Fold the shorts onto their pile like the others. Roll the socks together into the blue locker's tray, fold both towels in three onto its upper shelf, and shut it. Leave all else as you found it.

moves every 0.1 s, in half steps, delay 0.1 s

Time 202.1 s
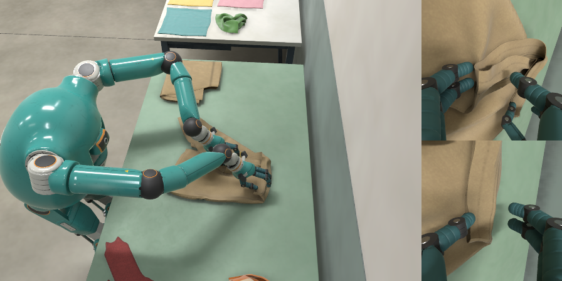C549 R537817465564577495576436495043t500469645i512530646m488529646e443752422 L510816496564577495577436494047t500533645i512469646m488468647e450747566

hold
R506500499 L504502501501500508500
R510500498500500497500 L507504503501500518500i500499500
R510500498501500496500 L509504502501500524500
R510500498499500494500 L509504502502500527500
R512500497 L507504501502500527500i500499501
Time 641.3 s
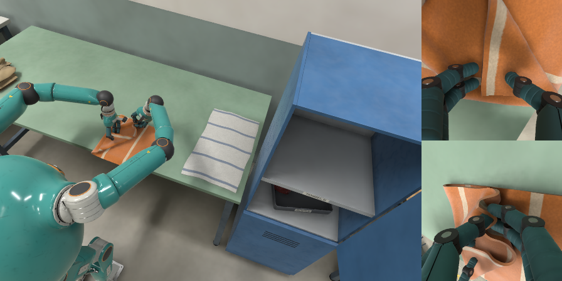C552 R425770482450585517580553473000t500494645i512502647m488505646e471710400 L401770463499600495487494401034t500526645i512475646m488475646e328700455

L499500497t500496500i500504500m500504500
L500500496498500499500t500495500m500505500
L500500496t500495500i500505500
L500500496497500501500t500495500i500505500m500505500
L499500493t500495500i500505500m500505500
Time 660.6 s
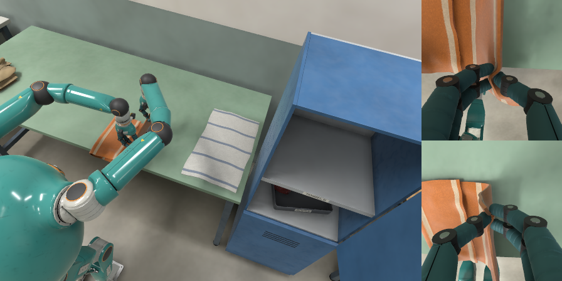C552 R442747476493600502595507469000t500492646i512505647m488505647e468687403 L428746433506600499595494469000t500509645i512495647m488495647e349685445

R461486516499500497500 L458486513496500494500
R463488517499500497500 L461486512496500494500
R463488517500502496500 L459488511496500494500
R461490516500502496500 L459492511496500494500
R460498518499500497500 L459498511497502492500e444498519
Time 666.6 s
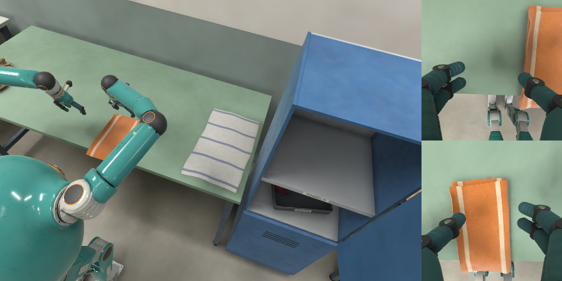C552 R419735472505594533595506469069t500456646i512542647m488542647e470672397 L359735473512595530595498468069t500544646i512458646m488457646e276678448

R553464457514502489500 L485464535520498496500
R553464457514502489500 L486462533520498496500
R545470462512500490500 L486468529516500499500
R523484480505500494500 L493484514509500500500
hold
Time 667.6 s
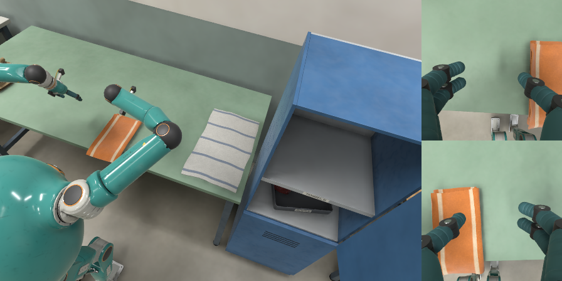C552 R433726461514588545595501469069t500456646i512542647m488542647e480668385 L355726482514588545595500469069t500544646i512458646m488457646e272676446

B488503500
B473508500
B460513500
B450515500
B447516500
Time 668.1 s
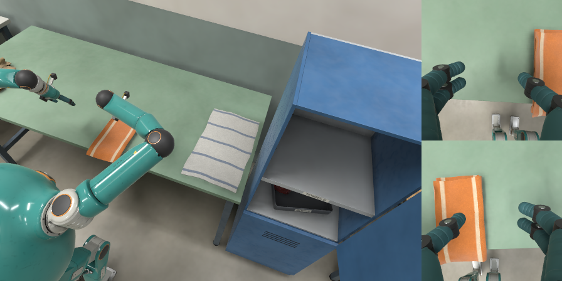C552 R421726445514588545595501469069t500456646i512542647m488542647e470668371 L344726466514588545595500469069t500544646i512458646m488457646e263676432

B451514500
B461511500
B475508500
B490504500
hold
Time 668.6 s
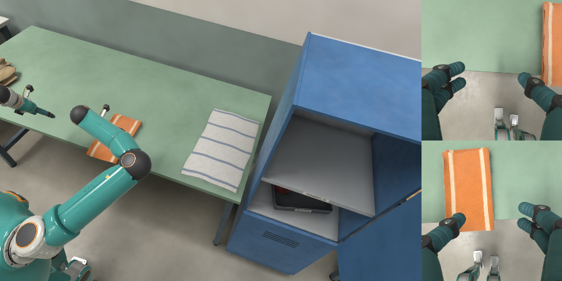C552 R412726431514588545595501469069t500456646i512542647m488542647e459668355 L334725452515588545595500469069t500544646i512458646m488457646e252676417

hold
hold
hold
hold
hold
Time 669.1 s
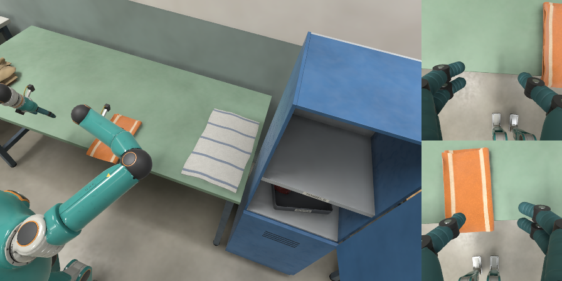C552 R413726432514588545595501469069t500456646i512542647m488542647e460668356 L335726453514588545595500469069t500544646i512458646m488457646e252676417

hold
hold
hold
R493512492502490492500t500508500i500492500m500492500
R485522486504480482500t500512500i500488500m500488500
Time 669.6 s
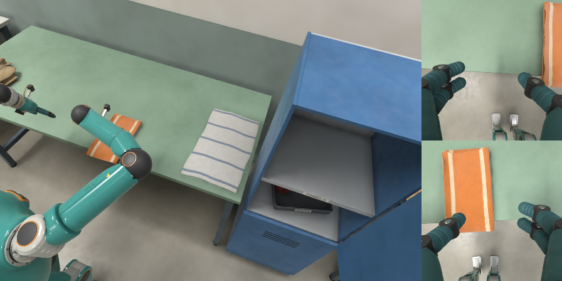C552 R412727432515588546596499471067t500458646i512541647m488541647e460668356 L335726453514588545595500469069t500544646i512458646m488457646e252676417

R481528484503476479500t500512500i500488500m500488500
R481528484503474479500t500504499i500497499m500497499
R484526483503474479500t500514497i500489498m500489498
R484526483503476479500t500504500i500497500m500497500
R484528483503476479500t500514497i500489498m500489498
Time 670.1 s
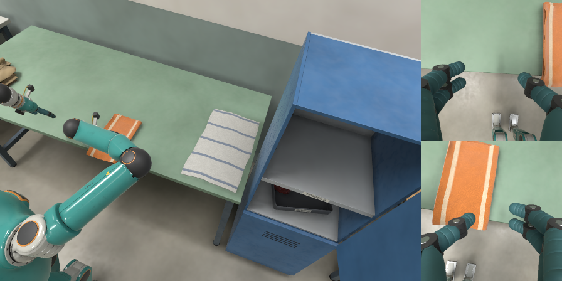C552 R407735427520582554598479496035t500474645i512527646m488527646e458670358 L335726453514588545595500469069t500544646i512458646m488457646e252676417

R482528482503474479500t500496501i500501501m500501501
R484528483503474479500
R483526485503476479500t500493502
R483526485503476479500
R483528485503476479500e488502516
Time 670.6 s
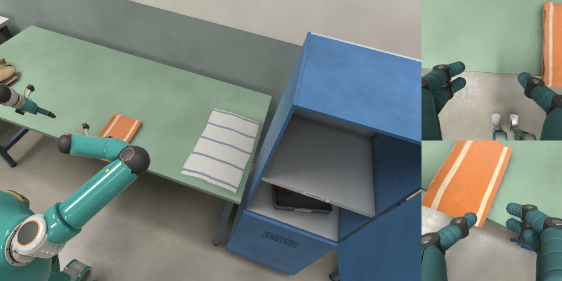C552 R402742423522576562590460518039t500471646i512527647m488527646e456672362 L335726453514588545595500469069t500544646i512458646m488457646e252676417

R483532489503478477500
R482534496502478474500
R483534498502478474500
R483536498503478472500
R483536498501480471500
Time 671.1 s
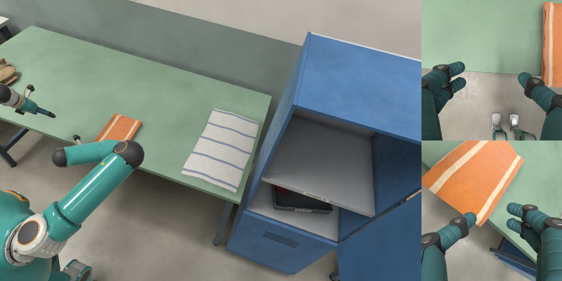C552 R398752421525568568572439534039t500471646i512528647m488527646e449676370 L335726453514588545595501469069t500544646i512458646m488457646e252676417

R483536498500480473500
R483536498500480473500
R483536498502480474500
R483534498503480472500
R483536498501478471500
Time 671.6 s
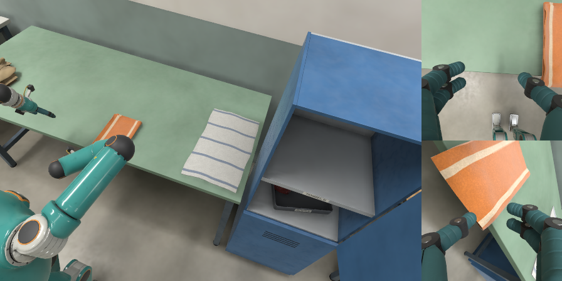C552 R393761421528561574546423545039t500471646i512528647m488527646e439681379 L335726453514588545595501469069t500544646i512458646m488457646e252676417

R483536498500478473500
R483536498500480473500
R483534498502480474500
R486532497501480476500
R490520497501488485500
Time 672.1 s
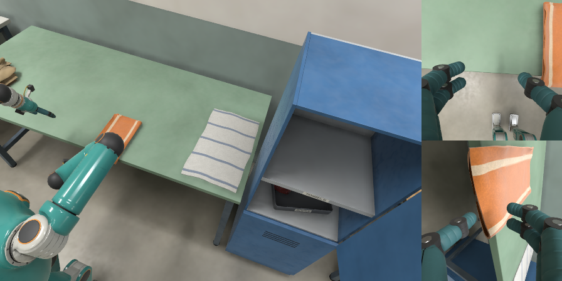C552 R389769421527554580520416550039t500471646i512528647m488527646e428688386 L335726453514588545595501469069t500544646i512458646m488457646e252676417

R496506498501496494500
R500502500
hold
hold
hold
R502504505497500501500t500492500i500508500m500509500
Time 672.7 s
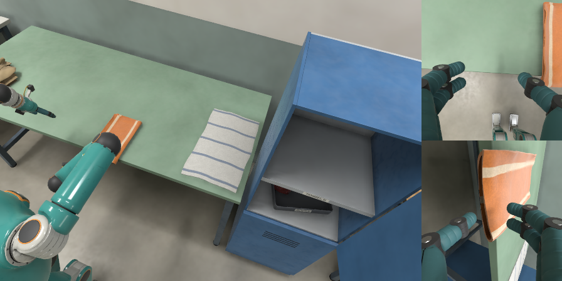C552 R389770421527553581517415550040t500471646i512528647m488528646e427689386 L335726453514588545595500469069t500544646i512458646m488457646e252676417

R504508511495500502500t500485500i500515500m500516500
R505510512i500514500m500514500
R504512511496500503500
R504512511495500502500
R503510513495500502500e501494498
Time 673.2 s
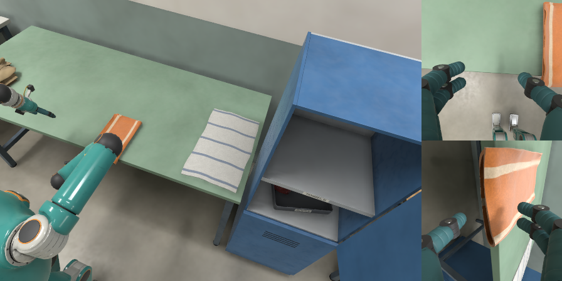C552 R390773423526556578518417553069t500457646i512542647m488542647e428689386 L335726453514588545595500469069t500544646i512458646m488457646e252676417

R505510512
R505510512497500501500
R504508511495500502500
R503502513
R503500513497500501500
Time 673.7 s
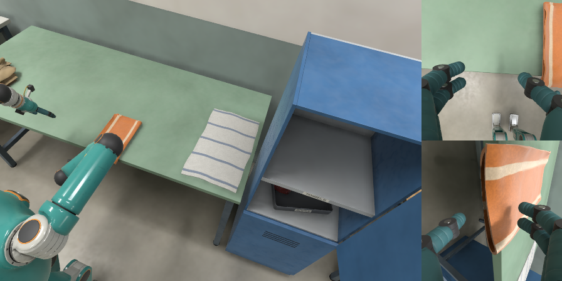C552 R391775427526559576519419556069t500456646i512542647m488543647e429688385 L335726453514588545595500469069t500544646i512458646m488457646e252676417

R504502511497500501500
R504502511496500503500
R505502512
R507500517
R507500521498500499500
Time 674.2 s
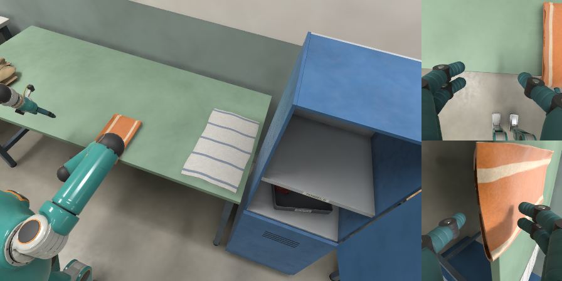C552 R392776431525561575520421558069t500456646i512542647m488543647e430687385 L335726453514588545595500469069t500544646i512458646m488457646e252676417

R508500524
R508498524
R506494519
R505488513
R505486513
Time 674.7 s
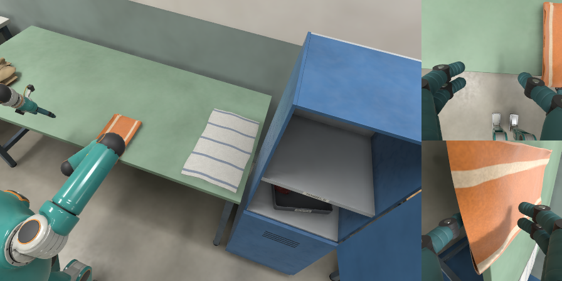C552 R394774436525562575519421559069t500456646i512542647m488543647e431685384 L335726453514588545595500469069t500544646i512458646m488457646e252676417

R505486513
hold
hold
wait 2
R500492500503500499500t500505500i500495500m500495500
R499482497504500500500
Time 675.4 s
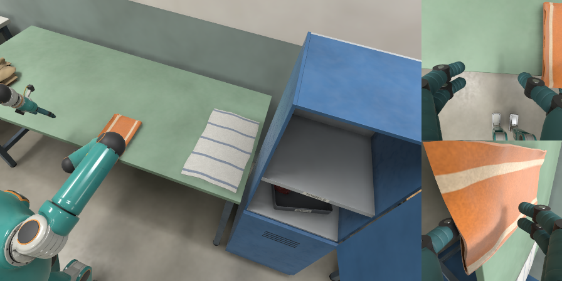C552 R394773437525561575519421558069t500456646i512542647m488543647e432684383 L335726453514588545595500469069t500544646i512458646m488457646e252676417

R499480497504500500500t500505500i500495500m500495500
R499482497504500497500t500505500i500495500m500495500
R499484497504500497500t500505500i500495500m500495500
R498486499505500498500t500505500i500495500m500495500
R501488503505500498500t500505500i500495500m500495500
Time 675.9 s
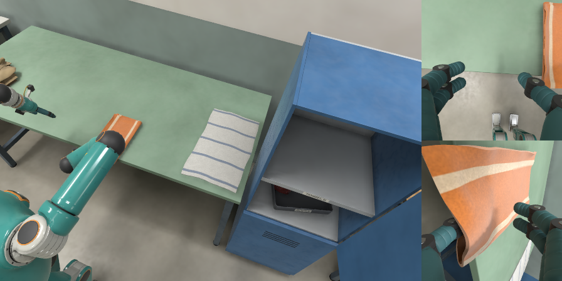C552 R394767437526557578518418554053t500465646i512534647m488534647e432681383 L335726453514588545595500469069t500544646i512458646m488457646e252676417

R502492505504500500500t500505500i500495500m500495500
R504498506504500500500t500505500i500495500m500495500
R503502508504500497500t500505500i500495500m500495500
R503504508504500497500t500506500i500495500m500495500
R503504508505500498500t500506500i500495500m500495500
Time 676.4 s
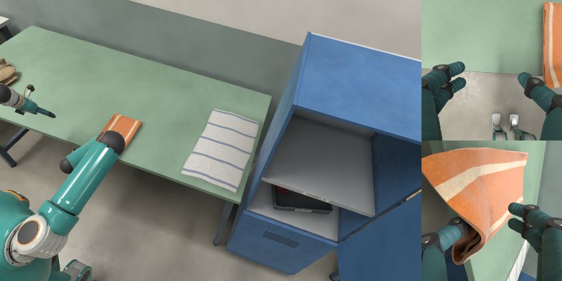C552 R395767438527554580517416552040t500471646i512528647m488528647e432682383 L335726453514588545595500469069t500544646i512458646m488457646e252676417

R503506508505500498500t500506500i500495500m500495500
R504506506t500506500i500495500m500495500
R502506501503500499500t500506500i500495500m500495500
R500506500505500498500t500506500i500495500m500495500
R499506497t500506500i500495500m500495500
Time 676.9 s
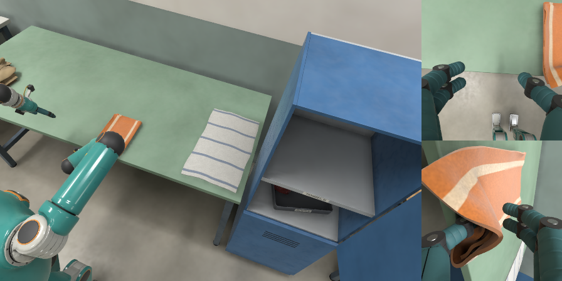C552 R395768440527550582516414548022t500481646i512520647m488520647e431685384 L335726453514588545595500469069t500544646i512458646m488457646e252676417

R499506497t500506500i500495500m500495500
R499506497t500506500i500495500m500495500
R499506497t500506500i500494500m500495500
R499504497t500506500i500494500m500495500
R499506497t500506500i500494500m500495500
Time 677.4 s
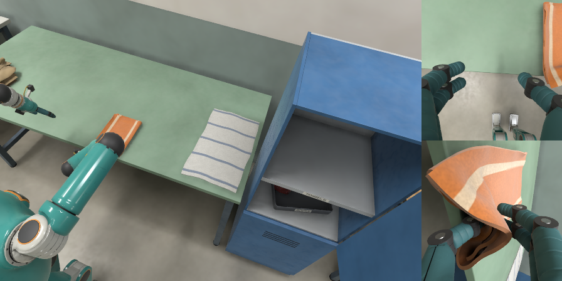C552 R395770439528550582516413547009t500488646i512514647m488514647e430686384 L335726453514588545595500469069t500544646i512458646m488457646e252676417

Rt500507499i500494499m500494499
Rt500503499i500493499m500494500
Ri500492499m500493499
Ri500497499m500493499
Rm500492499
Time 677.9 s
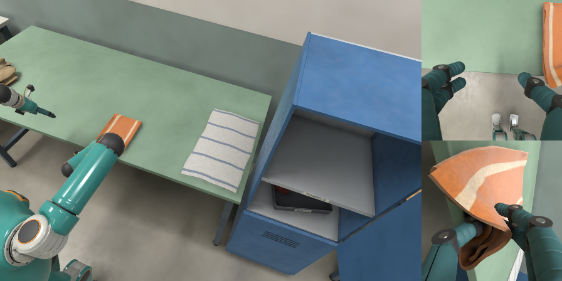C552 R395770439528550582516413547005t500487647i512510648m488510648e430687385 L335726453514588545595500469069t500544646i512458646m488457646e252676417

Rm500492499
Rt500505498i500496499m500497499
Rt500516492i500488495m500489494
Rt500527485i500479490m500480489
Rt500534479i500474486m500474485
Rm500475486
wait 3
R502478505e499476497
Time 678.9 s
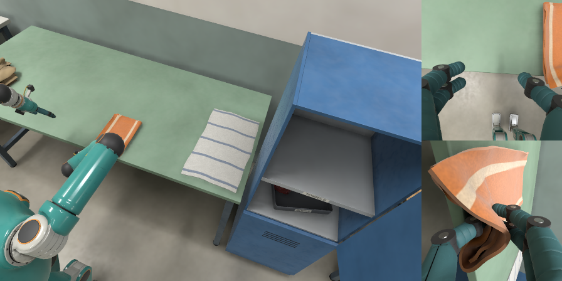C552 R395770439528550582516413547000t500490646i512508647m488507647e430687385 L335726453514588545595500469069t500544646i512458646m488457646e252676417

R503456513
R504444515
R504446515
R505448516
R504448515
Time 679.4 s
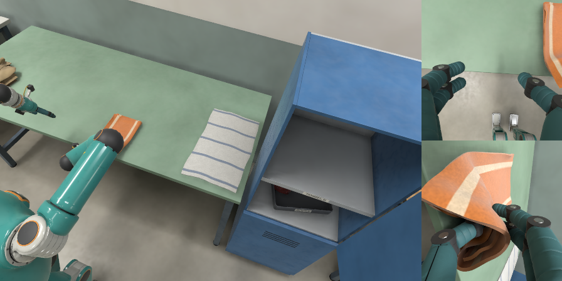C552 R396758442528550582516413547000t500490646i512508647m488507647e432676381 L335726453514588545595500469069t500544646i512458646m488457646e252676417

R504446515
R505448513
R509450518502500501500
R510452521
R512450521503500499500e502466483
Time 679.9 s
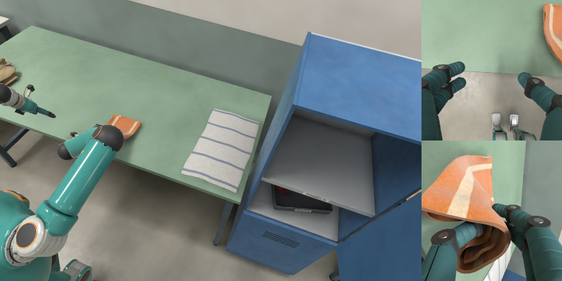C552 R398743448528549583516413547000t500490646i512508647m488507647e435667377 L335726453514588545595500469069t500544646i512458646m488457646e252676417

R512452521504500497500
R511450523505500498500
R512452521
R512452521503500499500
R512450521504500500500
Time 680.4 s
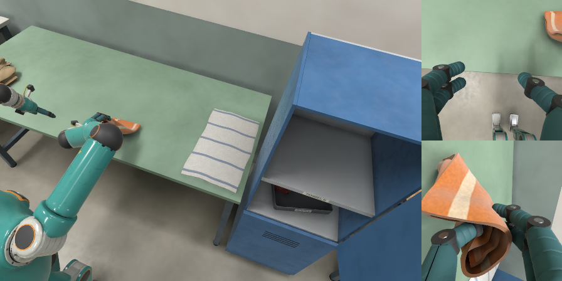C552 R401731453528546584515411544000t500490646i512508647m488507647e436659372 L335726453514588545595500469069t500544646i512458646m488457646e252676417

R512452521504500500500
R512450521
R513448513505500498500
R516446503508500497500
R519444498508500497500e509472473
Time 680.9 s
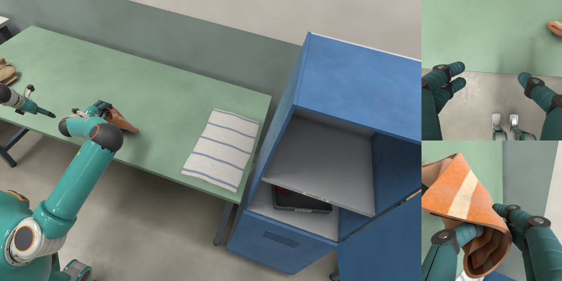C552 R405716458529542586513409540000t500490646i512508647m488507647e439654367 L335726453514588545595500469069t500544646i512458646m488457646e252676417

R519442498505500498500
R517442497505500498500
R516446499507500499500
R518444500508500497500
R518446500506502496500
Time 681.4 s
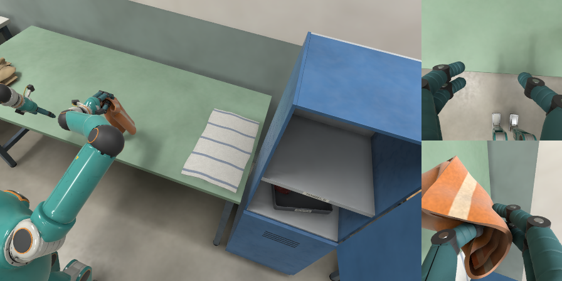C552 R409702458529536588512407534000t500491646i512508647m488507647e442648359 L335726453514588545595500469069t500544646i512458646m488457646e252676417

R512466499
R503488499502500501500
hold
hold
hold
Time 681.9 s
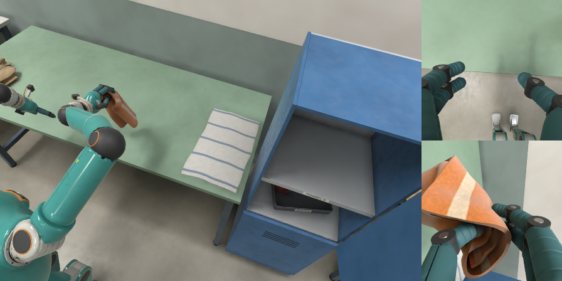C552 R411696458530534589511406532000t500491646i512508647m488507647e443647357 L335726453514588545595500469069t500544646i512458646m488457646e252676417

hold
hold
hold
hold
hold
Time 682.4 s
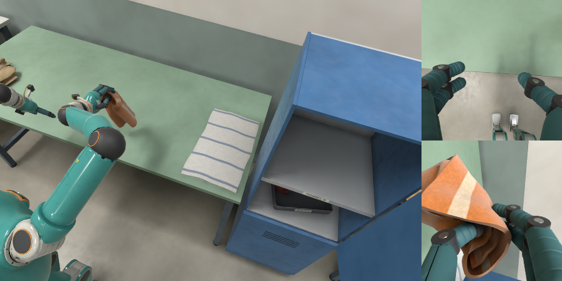C552 R411696458530534589511406532000t500491646i512508647m488507647e443647357 L335726453514588545595500469069t500544646i512458646m488457646e252676417

hold
hold
hold
hold
hold
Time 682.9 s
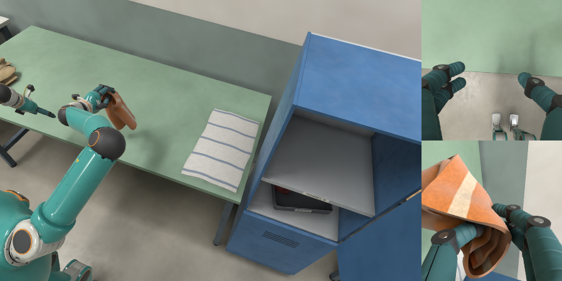C552 R411696458530534589511406532000t500491646i512508647m488507647e443647357 L335726453514588545595500469069t500544646i512458646m488457646e252676417

hold
hold
hold
hold
hold
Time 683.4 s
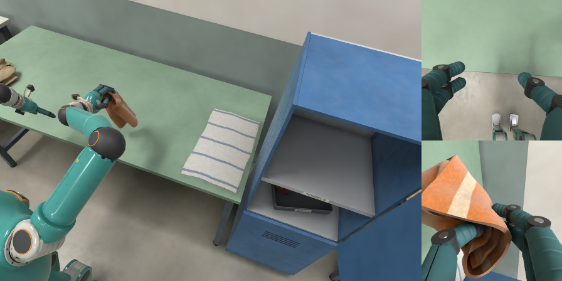C552 R411696458530534589511406532000t500491646i512508647m488507647e443647357 L335726453514588545595500469069t500544646i512458646m488457646e252676417

hold
hold
hold
hold
hold
